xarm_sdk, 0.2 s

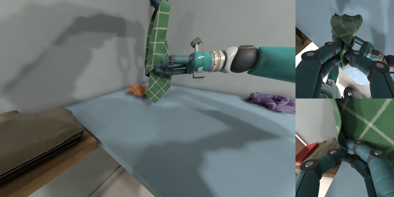R 535 36 149, -2 100 -9, 89 -2 -45, 0, tips 0 -4 145, 12 5 148, -12 -1 146. L 590 46 333, -1 -1 -100, 37 -93 1, 0, tips 0 5 146, 12 -4 147, -12 -5 148. Base. Head 10 22. Camera 193 16 173, 91 16 -38, 17 -98 0
right.set_servo_cartesian([535.2, 35.9, 148.8, -101.7, -62.7, 11.8])
right.set_gripper_position(0)
right.move_thumb(0.0, -4.0, 144.6)
right.move_index(11.5, 4.6, 147.8)
right.move_middle(-11.5, -1.0, 145.8)
left.set_servo_cartesian([589.6, 46.1, 332.9, 179.6, 0.5, 21.6])
left.set_gripper_position(0)
left.move_thumb(0.0, 5.3, 145.7)
left.move_index(11.5, -4.2, 147.0)
left.move_middle(-11.5, -5.2, 147.7)
base.move(0.0, 0.0, 0.0)
head.move(10.0, 22.0)

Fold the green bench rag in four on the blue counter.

right.set_servo_cartesian([535.3, 22.6, 161.6, -118.4, -64.5, 28.3])
right.move_thumb(0.0, 23.3, 126.9)
right.move_index(11.5, -20.7, 133.2)
right.move_middle(-11.5, -21.6, 132.9)
left.set_servo_cartesian([585.9, 49.5, 333.9, 179.6, 0.5, 18.1])
left.move_thumb(0.0, -24.0, 126.2)
left.move_index(11.5, 20.3, 132.8)
left.move_middle(-11.5, 20.3, 133.0)
